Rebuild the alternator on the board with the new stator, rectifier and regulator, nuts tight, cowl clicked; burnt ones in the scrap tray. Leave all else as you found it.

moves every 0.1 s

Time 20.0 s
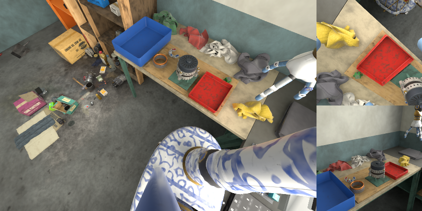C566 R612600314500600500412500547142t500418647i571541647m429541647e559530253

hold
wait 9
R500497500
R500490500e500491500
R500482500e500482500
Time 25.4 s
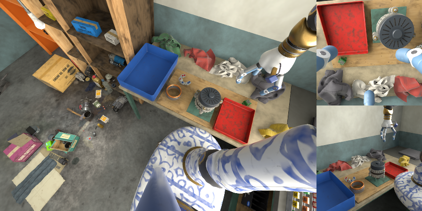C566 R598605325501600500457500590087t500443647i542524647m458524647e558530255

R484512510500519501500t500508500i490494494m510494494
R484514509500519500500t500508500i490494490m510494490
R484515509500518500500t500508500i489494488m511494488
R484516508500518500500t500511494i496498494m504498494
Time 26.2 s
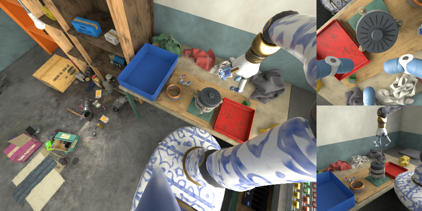C566 R585619332501600500509500600042t500471634i525515632m475515632e558530259

R486521506500514500500t500497501i499500500m501500500
R488522504500512501500t500496499
R491522503501511501500t500497499i505503503m495503503
R493522502501508500500i504502501m496502501
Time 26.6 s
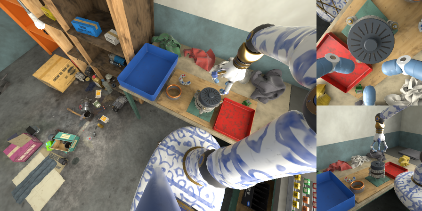C566 R580629334500600500527500596040t500470633i523514632m477514632e559531263

R495522502500505500500t500501500
R497520501500503500500
R498518501500502500500
R499516500
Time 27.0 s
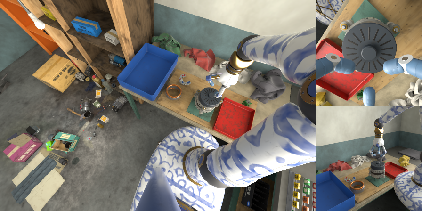C566 R579637334500600500531500595043t500471633i525515632m475515632e560532267

R499515500500501500500
R500514500
R500512500
R500509500
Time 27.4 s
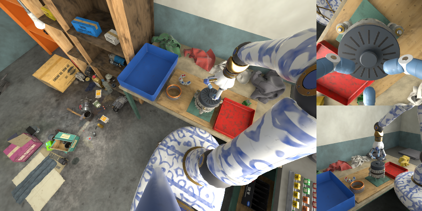C566 R578643334500600500531500595043t500471633i525515632m475515632e561533270

R499507500
R499504500
R500501500
hold
hold
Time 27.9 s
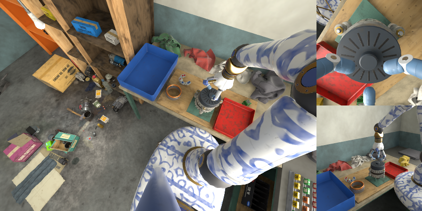C566 R578645334500600500531500595043t500471633i525515632m475515632e562534271

R500510499500501500500
R499520499
R499523500
R500519500501500500500t500504499i498499500m502499500
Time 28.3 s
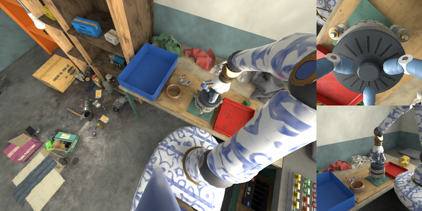C566 R578652334500600500532500595043t500471633i525515632m475515632e563535275

R500512499t500510499i493496500m507496500
R500506499t500512500i490494501m510494501
Rt500510500i490494500m510494500
Rt500500498i496498497m504498497
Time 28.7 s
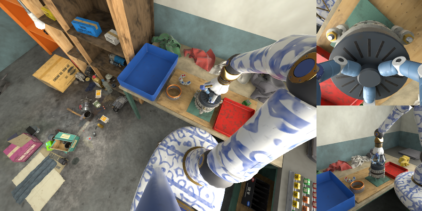C566 R578654334500600501532499595027t500479634i519511634m481511634e564536277

Rt500507493i488493489m512493489
Rt500514488i481489481m520488481
Ri481489484m519489484
Rt500514491m519489485
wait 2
R500497500
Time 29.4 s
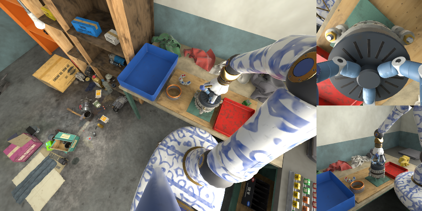C566 R578655334500600500532500595026t500479631i518511631m482511631e564536277

R500494500
R500492500
R500491500
R501490500
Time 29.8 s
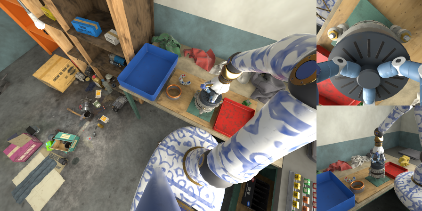C566 R578652334500600501532499595026t500479631i518511631m482511631e563535275

R500487500
R500483500
R500480500
R500486500
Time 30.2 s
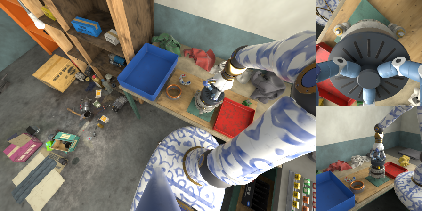C566 R578645334500600501532499595026t500479631i518511631m482511631e562534271

hold
hold
hold
R501500513500502500500
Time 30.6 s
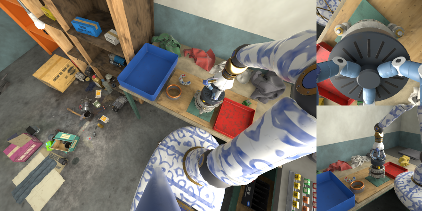C566 R578644334500600501533499595026t500479631i518511631m482511631e561533271

R502500528500506500500
R503501542500513500500
R503502549500520500500
R502504554500525500500
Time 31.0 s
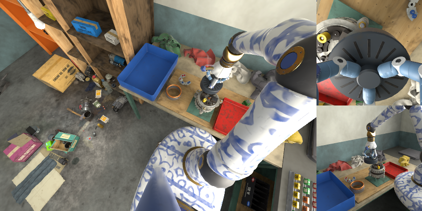C566 R579645353500600500552500585026t500479631i518511631m482511631e564539283

R502509556500527500500
R503519552500528500500i482488485m518488485
R503531545501529500500
R502543532501529499500
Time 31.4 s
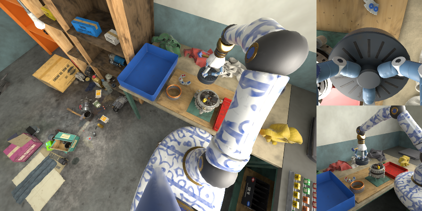C566 R580655373499600499582501557026t500479631i518510631m481510631e565552302

R500551520501528499500
R500552509501525499500
R500548502501521500500
R500541499501515500500
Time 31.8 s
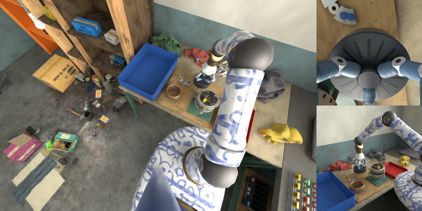C566 R580676377499600498596501526026t500479631i518510631m481510631e564564313

R501534499501509500500
R500525499501504500500
R500516499t500511493i486491489m514491489
R500507500t500504498i495496497m505496497
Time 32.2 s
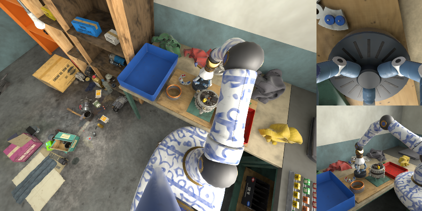C566 R580685377499600499598501521026t500479631i518510631m481510631e565570317

R500502500t500499500i500500501m500500501
Rt500499500i501501500m499501500
Rt500498500i502501500m498501500
Rt500498500i502501500m498502500
Rt500494501i505503501m495503501
Rt500493501i506504501m494504501
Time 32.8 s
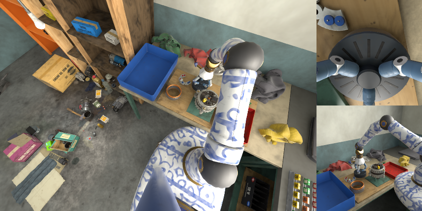C566 R580685377499600500598501521032t500475631i520512630m479512631e565570317

Rt500493502i507504502m493504502
Rt500495502i507504503m494504503
Rt500496503i502501502m498501502
Rt500503500i493496498m507496498
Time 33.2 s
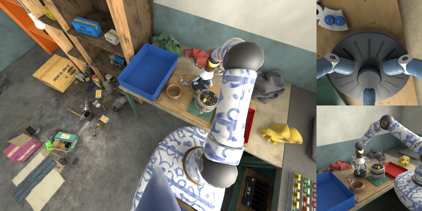C566 R580685377499600500598501521043t500470632i525515631m475515632e565570317

Rt500509497i485492493m514492493
Rt500514493i481489488m519489488
Rt500497502i507504503m494504503
R500499500t500492504i509507505m492507505
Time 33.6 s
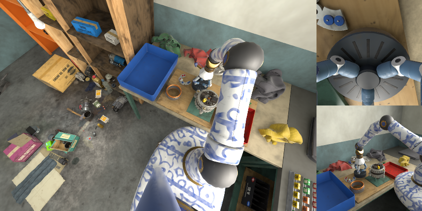C566 R580685377499600500598501521028t500476630i519509629m481509629e565570317

R500498500t500492504i510508505m491508505
R500498500t500494502i508506503m492506503
R500499500
R500499500i504503502
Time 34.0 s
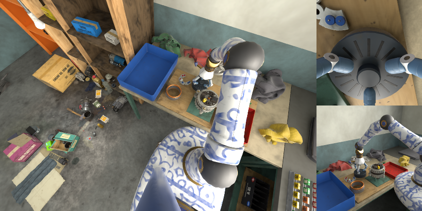C566 R580684377499600500598501521048t500468633i528517633m472517633e564570317

Rt500502500
Rt500503499i501501501m499500501
Ri500500501m503498499
Ri499499501m504497499
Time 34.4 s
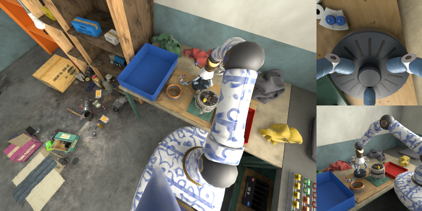C566 R580684377499600500598501521048t500470632i529517634m472517633e564570317

hold
Ri499498500
R500499499t500496502i502500501m497501501
R500489499
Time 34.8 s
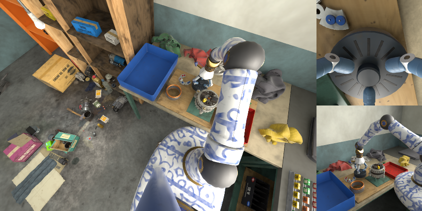C566 R580684376499600500598501521048t500468634i529516634m473516633e564569316

R500477499500499500500
R501464497500493500500m499501501
R501456492500487500500i499500500
R502452481500481500500
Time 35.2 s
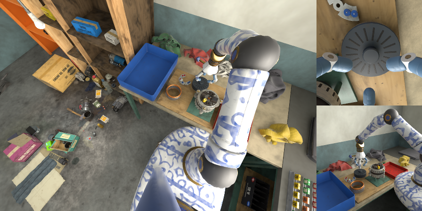C566 R580668374499600500594501533051t500467634i529517635m471517634e564561311

R504454469499476500500
R505463458499472500500
R506473450499472500500
R506483446499473500500
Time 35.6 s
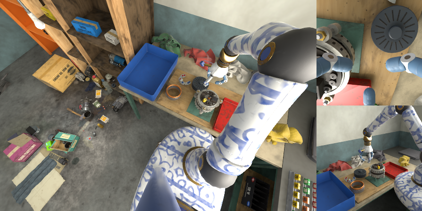C566 R582654356500600500574500567051t500467634i529517635m471517635e565546294

R506489446499474500500
R505494451499477501500
R504497457499482501500
R504501466499489500500
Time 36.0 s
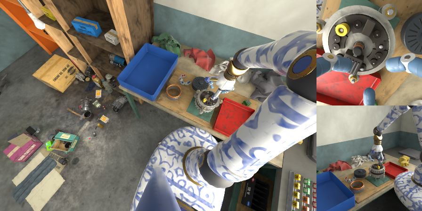C566 R585652336500600501551500586051t500467634i529517635m471517635e565537279

R503504476499494500500
R501504487
hold
hold
hold
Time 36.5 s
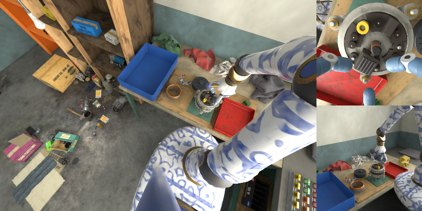C566 R585653331500600500548500588051t500467634i529517635m471517635e565535275

R501506501
R501513501
R500515500
R500513500t500503498i498499498m502499498
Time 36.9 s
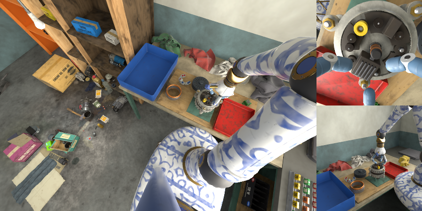C566 R585657332500600499548501588051t500467634i529517635m471517635e566537278

R500508500t500508498i493496498m507496498
R500505500t500511498i490494498m510494498
Ri491494499m509494499
Rt500494501i499499499m501500499
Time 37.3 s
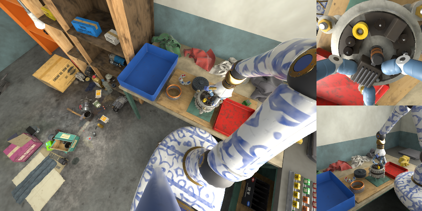C566 R585659332500600500548501588037t500474633i523514634m477513633e567538280

Rt500498499i494496496m505497496
Rt500504497i489494493m510494493
Rt500509496i486493492m513493492
R500498500i487494493
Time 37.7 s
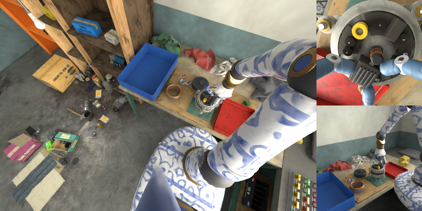C566 R585660332500600499548501588036t500472632i522512632m478512631e567538280

R500493500i488494493m512494494
R500487500t500507497
R500482500
R500480500
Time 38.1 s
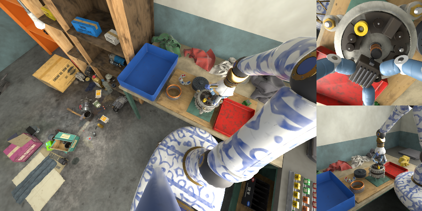C566 R585655332500600500548500588036t500472632i522512632m478512631e566536277

R500486500
R500495500500501500500
hold
R500500500500500500500
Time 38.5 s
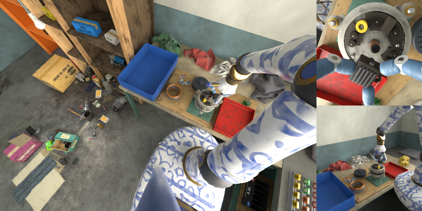C566 R585651332500600500549500587036t500472632i522512632m478512631e565535274

R502500499
R513500498500502500500
R527501496500505500500
R540502493500509501500
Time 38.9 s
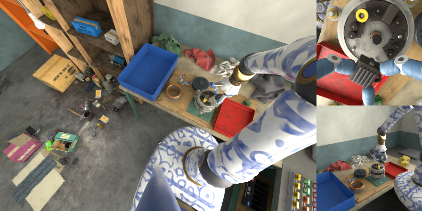C566 R591652331500600500551500586036t500472632i522512632m478512631e567536275

R548505491500514501500
R551514491499518500500
R549525491499520500500
R539538493499520500500t500508496i489493494m511493495
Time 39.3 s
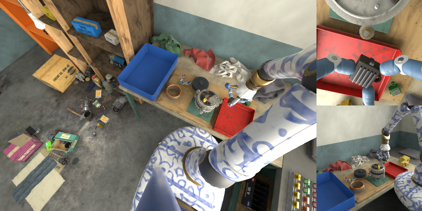C566 R611658328498600499570502571036t500472633i522512632m478512631e577540280

R526547495500520500500
R513550498500518500500
R505548499500515500500
R501541500500511500500
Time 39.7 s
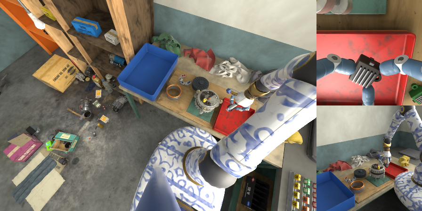C566 R619678326497600499586504550036t500472632i522511632m478511632e587551291

R499533500500507500500
R499524500
R499517500t500506497i491495496m508495496
Rt500502499i497498499m503498499
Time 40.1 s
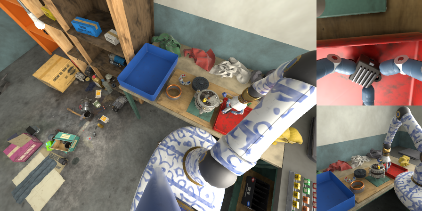C566 R619689326496600499589504545036t500472632i522511632m478511632e591558296

Rt500499500i501500500m499500500
Rt500499500i501501500m499501500
Rt500498500i501501500m499501500
Rt500498500i502501500m498501500
Rt500495502i506503502m495504502
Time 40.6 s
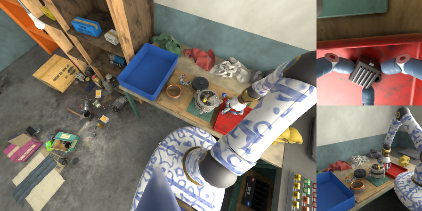C566 R619689326496600499589504545041t500469633i524513632m475512632e591558296

R500500500t500497502i505504502m495504502
hold
hold
Rt500501500
R500499500m500501500
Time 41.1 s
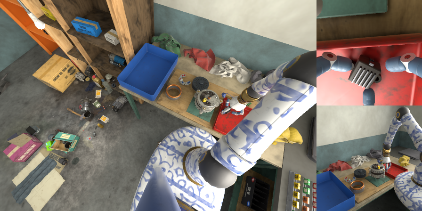C566 R619690326496600499589504545051t500466635i529516634m471516634e591558296

R500498500
hold
hold
hold
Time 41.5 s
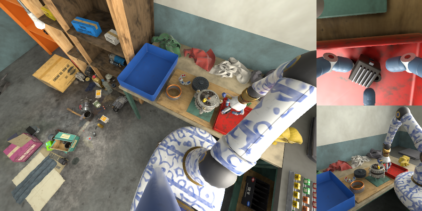C566 R619689327496600499589504545051t500467634i529516634m471517634e591558296

R500487500
R500473500500499500500
R498459499500495500500
R495450500500490499500t500503498i497499498m503498498
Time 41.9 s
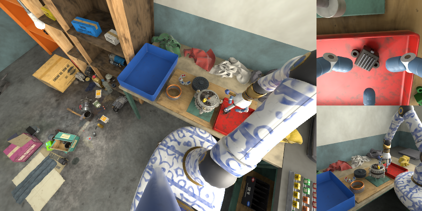C566 R618676326497600499587503549050t500467634i529516634m471517634e587552291

R484445501500485499500t500508498i493496498m508496498
R471446502500482500500t500511499i490494499m510494499
R456457504500481500500i495497500m504497500
R446470504500481500500t500505500i495498500m504497500
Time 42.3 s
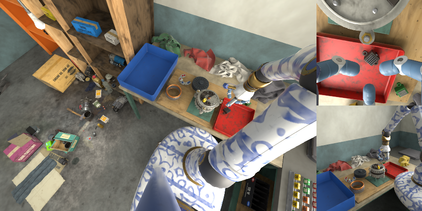C566 R604656327499600500572501570031t500478633i521512633m479512633e574539279

R439481504500481499500t500503499i498499499m502499499
R439488504500482500500t500505497i494497496m506497496
R444493504500485500500t500498500i499499500m501500500
R452497503500488500500t500501499i495497498m505497498
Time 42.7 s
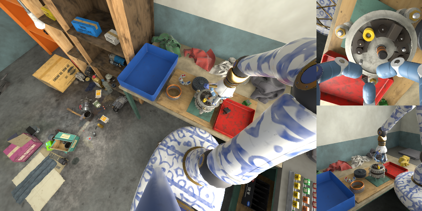C566 R580651329501600500553500585024t500480632i517510631m483510631e563534272

R462501502500492500500t500499501i501500502m499500502
R473504502500496501500t500502499i497498499m503498499
R486504502t500499501i502501502m498501502
R495502500i502501501
